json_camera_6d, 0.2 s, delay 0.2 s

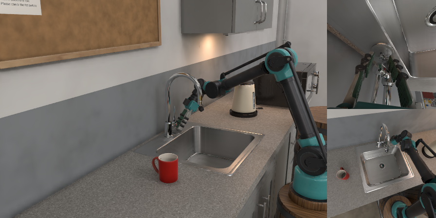R 90 92 1737, -51 86 7, 30 25 -92, 40. Camera 782, -3 -96 -28
{"arm": {"position": [0.090, 0.092, 1.737], "rotation": [0.806, 0.448, 0.388, 0.302, 0.252, -0.919], "gripper": 0.040}}

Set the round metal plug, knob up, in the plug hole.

{"arm": {"position": [0.086, 0.098, 1.738], "rotation": [0.804, 0.449, 0.389, 0.302, 0.255, -0.918], "gripper": 0.040}}
